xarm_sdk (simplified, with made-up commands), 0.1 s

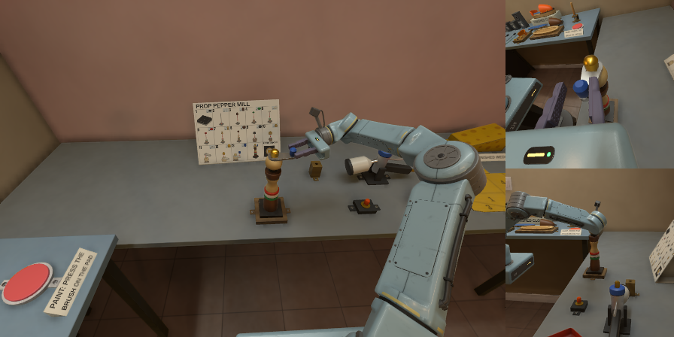R 614 25 306, -23 95 -19, 97 23 0, 36. Camera 24 181 738, 75 -3 -66, -5 -100 0
arm.set_servo_cartesian([613.6, 25.4, 306.3, -179.1, -79.0, 102.7])
arm.set_gripper_position(424)

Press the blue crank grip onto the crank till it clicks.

arm.set_servo_cartesian([611.4, 25.5, 300.9, -179.2, -79.0, 102.8])
arm.set_gripper_position(11)
